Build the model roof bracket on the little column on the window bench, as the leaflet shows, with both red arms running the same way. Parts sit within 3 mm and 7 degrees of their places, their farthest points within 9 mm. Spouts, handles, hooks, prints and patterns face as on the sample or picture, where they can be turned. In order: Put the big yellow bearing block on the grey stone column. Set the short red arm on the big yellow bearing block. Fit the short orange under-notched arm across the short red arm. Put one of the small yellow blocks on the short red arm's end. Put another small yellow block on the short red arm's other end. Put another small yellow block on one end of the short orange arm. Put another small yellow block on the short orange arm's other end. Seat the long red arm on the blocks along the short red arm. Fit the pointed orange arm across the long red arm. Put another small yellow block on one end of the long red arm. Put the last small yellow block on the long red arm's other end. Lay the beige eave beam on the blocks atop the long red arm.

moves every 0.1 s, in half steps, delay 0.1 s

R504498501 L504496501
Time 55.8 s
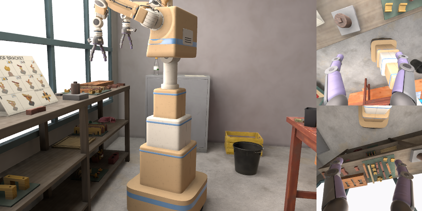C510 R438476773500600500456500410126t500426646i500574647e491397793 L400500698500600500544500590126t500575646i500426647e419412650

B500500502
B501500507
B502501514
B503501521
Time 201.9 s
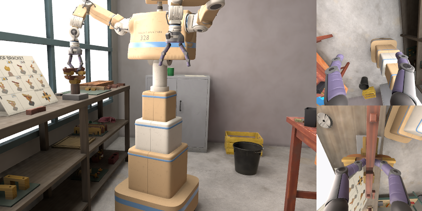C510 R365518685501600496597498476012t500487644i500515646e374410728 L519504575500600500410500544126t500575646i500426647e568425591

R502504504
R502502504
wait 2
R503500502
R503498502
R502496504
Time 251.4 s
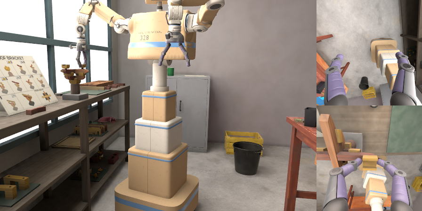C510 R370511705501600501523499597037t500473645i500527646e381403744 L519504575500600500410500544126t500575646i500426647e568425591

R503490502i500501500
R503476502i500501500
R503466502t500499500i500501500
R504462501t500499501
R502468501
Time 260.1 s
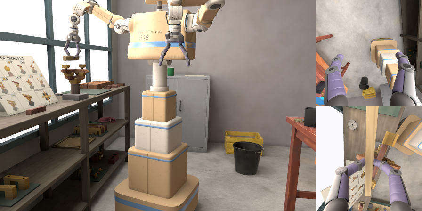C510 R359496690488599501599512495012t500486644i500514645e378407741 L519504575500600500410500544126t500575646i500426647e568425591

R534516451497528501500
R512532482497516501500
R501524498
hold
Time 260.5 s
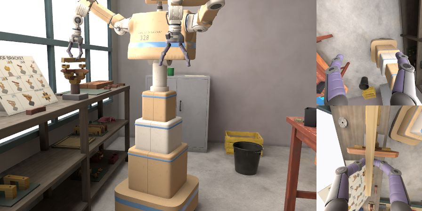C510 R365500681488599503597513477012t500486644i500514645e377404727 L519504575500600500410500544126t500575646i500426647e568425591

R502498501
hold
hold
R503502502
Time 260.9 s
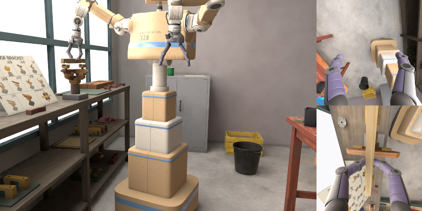C510 R365501681488599502597512477012t500486644i500514645e377404727 L519504575500600500410500544126t500575646i500426647e568424591

R503508502
R503510502
R503508502
R503504502
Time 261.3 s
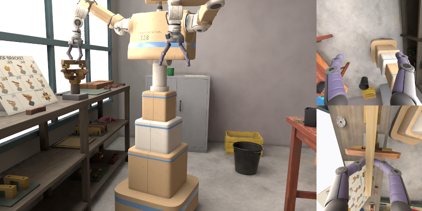C510 R365503681488599502597512477012t500486644i500514645e376405727 L519504575500600500410500544126t500575646i500426647e568425591

R503502502
R503500502
R506498502
R507498500
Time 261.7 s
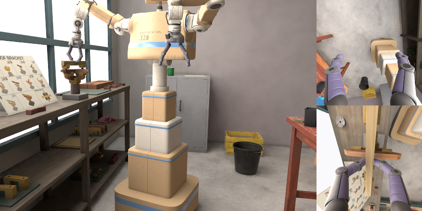C510 R365504681488599502597512477012t500486644i500514645e376406726 L519504575500600500410500544126t500575646i500426647e568425591

hold
R504498501499500497500
R502500501498500492500
R498502503498500489500
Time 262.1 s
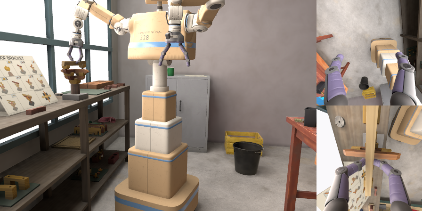C510 R366505681489599502597511477012t500486645i500514645e376406726 L519504575500600500410500544126t500575646i500426647e568425591

R498502503496500488500
R498502503496500488500
R498500503497500486500
hold
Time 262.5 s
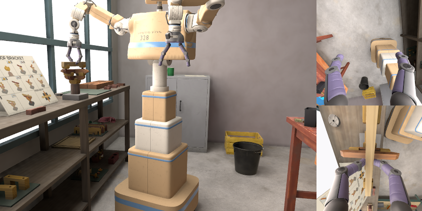C510 R365506681498600500597501477012t500486644i500514645e374409729 L519504575500600500410500544126t500575646i500426647e568425591

hold
hold
R502498501t500515493i500477489
Rt500501500i500499500
Rt500498500i500502500
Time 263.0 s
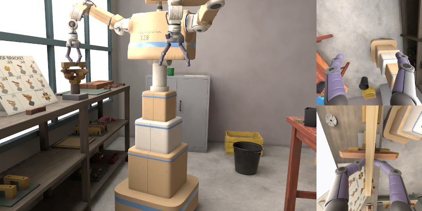C510 R365506681501600499597499477014t500485645i500515645e374410729 L519504575500600500410500544126t500575646i500426647e568425591

Rt500497500i500503500
hold
hold
R503496502t500499500
hold
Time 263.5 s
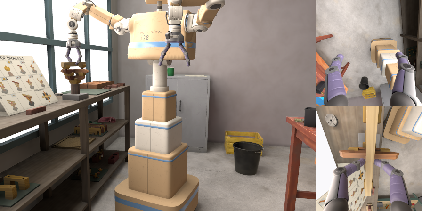C510 R364506681501600499597499477019t500482645i500518645e374410729 L519504575500600500410500544126t500575646i500426647e568425591

R503490502t500499500
R503478502t500498501i500501501
R504468501t500497501i500502501
R503466499501500503500i500502501
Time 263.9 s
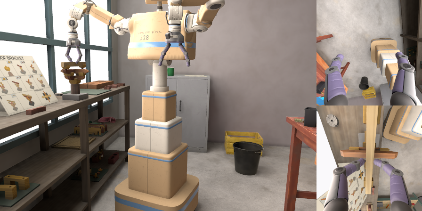C510 R365503681501600499597499477023t500480646i500519646e375408730 L519504575500600500410500544126t500575646i500426647e568425591

R503472499i500502500
R503484502t500499500
Ri500501500
hold
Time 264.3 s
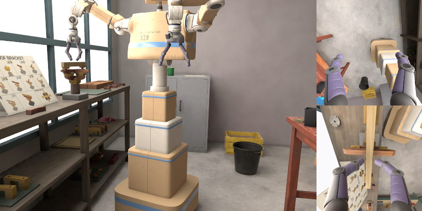C510 R365499681500600500597500477026t500479646i500521646e376406730 L519504575500600500410500544126t500575646i500426647e568425591

hold
R502496501500490500500t500504500i500496500
R502496501500474500500
R503498502500450500500t500504500i500496500
R503498502500422500500t500504500i500496500
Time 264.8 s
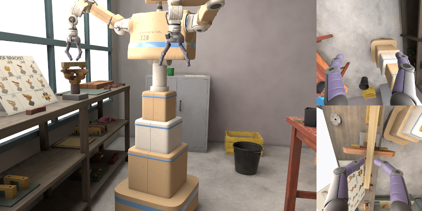C510 R364499681500600500599500485021t500481646i500519646e376406730 L519504575500600500410500544126t500575646i500426647e568425591

R503496502500404500500t500504500i500496500
R503496499500396500500t500504500i500496500
R502496501500392500500t500504500i500496500
R503498502500388500500t500504500i500496500
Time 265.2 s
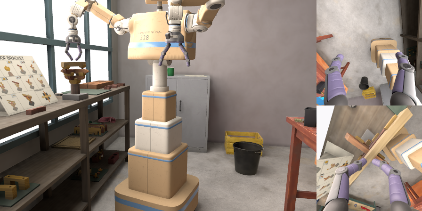C510 R365500681500600500589500546012t500486646i500514646e377404729 L519504575500600500410500544126t500575646i500426647e568425591

R503496502499398502500t500504500i500496500
R503496502500410500500t500504500i500496500
R503500502500438500500t500504500i500496500
R502504501500470500500t500504500i500495500
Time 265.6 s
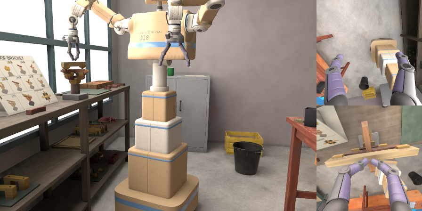C510 R365500681500600500535500594002t500491646i500510646e379401728 L519504575500600500410500544126t500575646i500426647e568425591

R502506501i500495500
R501506503t500507497i500489495
R503506502t500512494i500483491
R503506502t500505498i500493497
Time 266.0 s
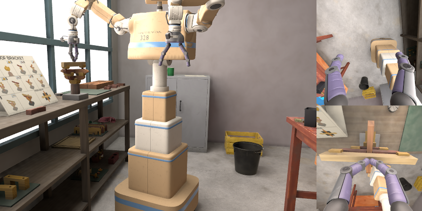C510 R364501681500600501522499597000t500494646i500507647e379402727 L519504575500600500410500544126t500575646i500426647e568425591

R503510502t500514493i500479489
R502514504t500525485i500465476
R502518504t500530480i500458467
R501522506
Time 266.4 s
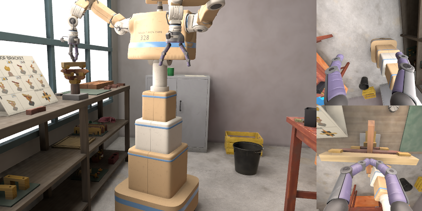C510 R365502680500600500522500597000t500495645i500506646e378402726 L519504575500600500410500544126t500575646i500426647e568425591

R501524506
R501524506
R503528507
R501530506
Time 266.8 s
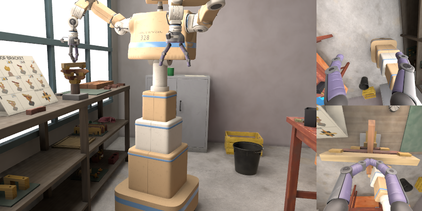C510 R365503680499600500522500597000t500496644i500506645e378403726 L519504575500600500410500544126t500575646i500426647e568425591

R498500503500500500500
R499500504
hold
R504500505
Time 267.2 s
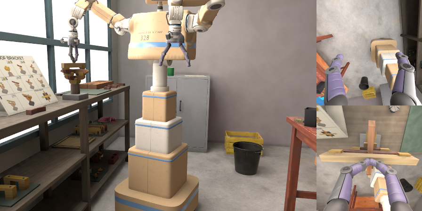C510 R364503680499600500522500597000t500496644i500506645e378403726 L519504575500600500410500544126t500575646i500426647e568425591

hold
hold
R504498505501502498500
R504486505
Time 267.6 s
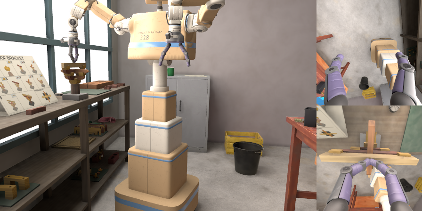C510 R364503680499600500522500597000t500496644i500505645e378403726 L519504575500600500410500544126t500575646i500426647e568425591

R502472504
R503462502
R503462502
R503476502
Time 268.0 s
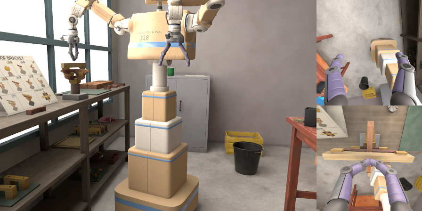C510 R365499681500600500523500597000t500496644i500506646e380400727 L519504575500600500410500544126t500575646i500426647e568424591

R502488501
hold
hold
R509482501t500525483i500462472
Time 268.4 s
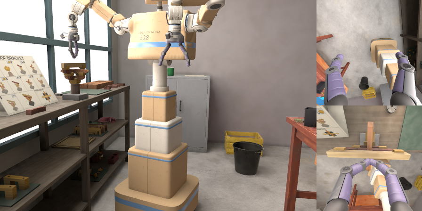C510 R365496681500600500523500597000t500496644i500506646e381399728 L519504575500600500410500544126t500575646i500426647e568425591

R519462500t500511492i500478485
R534448499498500499500t500481501i500511500
R544444495t500463502i500537502e513488513
R544450495i500541503e508492510
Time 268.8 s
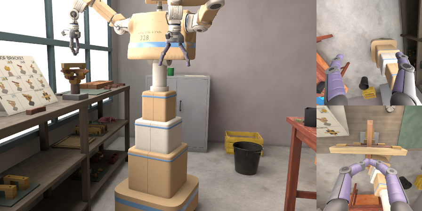C510 R368490680500600500523500597000t500492644i500505644e383396730 L519504575500600500410500544126t500575646i500426647e568424591

R534462496t500475500i500530501
R518480498t500490499
R507492500i500504499
hold
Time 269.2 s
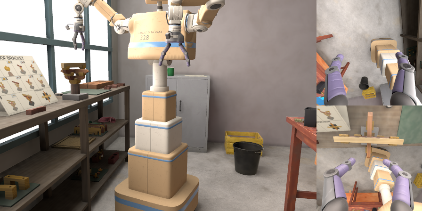C510 R374482679500600500523500597071t500456646i500543647e385394732 L519504575500600500410500544126t500575646i500426647e568424591

hold
Rt500501500i500499500
hold
hold
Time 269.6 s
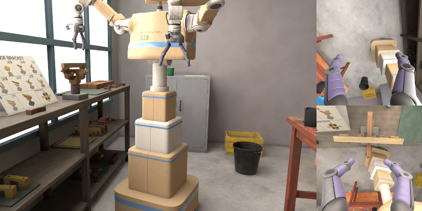C510 R374482679501600500523500597073t500455646i500544647e385394732 L519504575500600500410500544126t500575646i500426647e568425591

Ri500499500
hold
hold
hold
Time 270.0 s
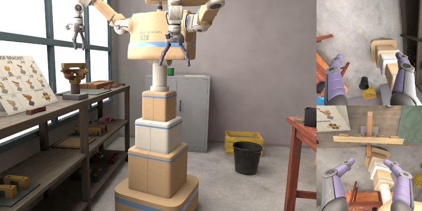C510 R374482679501600500523500597071t500456646i500544647e385394732 L519504575500600500410500544126t500575646i500426647e568424591

done
